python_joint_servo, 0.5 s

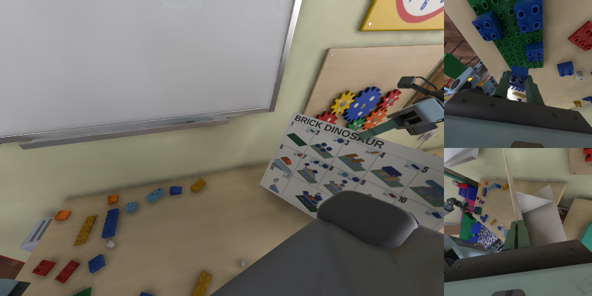R joints 145 117 -90 101 -54 98 -15, 289 -553 320, 43 59 -68, 32 -81 -50, 3. L joints 101 74 -97 112 -68 70 89, 359 302 69, -27 -45 -85, 86 -51 0, 30. Torso joints 425. Base. Camera 179 -40 563, 67 -36 -65, -47 -88 0
right.servo_j([2.525, 2.039, -1.565, 1.760, -0.949, 1.709, -0.254])
right.gripper.move(0.003)
left.servo_j([1.755, 1.285, -1.700, 1.956, -1.192, 1.224, 1.545])
left.gripper.move(0.030)
torso.move(0.425)
base.move(0.000, 0.000, 0.000)

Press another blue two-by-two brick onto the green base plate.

right.servo_j([2.524, 2.038, -1.564, 1.757, -0.945, 1.711, -0.252])
right.gripper.move(0.000)
left.servo_j([1.699, 1.473, -1.707, 2.103, -1.250, 1.009, 1.812])
left.gripper.move(0.000)
